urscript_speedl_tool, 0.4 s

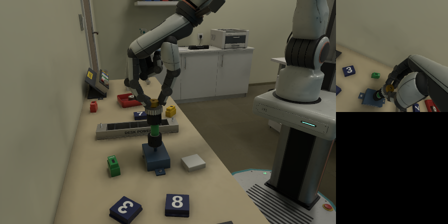R -35 189 511, 0 100 -1, -100 0 1, 13, tips 16 49 176, 34 82 176, 9 85 178, -14 60 80, -31 59 72. Camera 366, 0 40 92, 100 1 0

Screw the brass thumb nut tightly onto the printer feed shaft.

speedl(in_tool([0.001, 0.000, -0.003, -0.01, 0.00, 0.12]), a=5)
rq_move(255)
set_thumb([0.002, -0.012, 0.005])
set_index([0.000, 0.004, 0.001])
set_middle([-0.001, 0.003, 0.001])
set_ring([-0.002, 0.002, -0.002])
set_little([0.000, 0.000, 0.000])
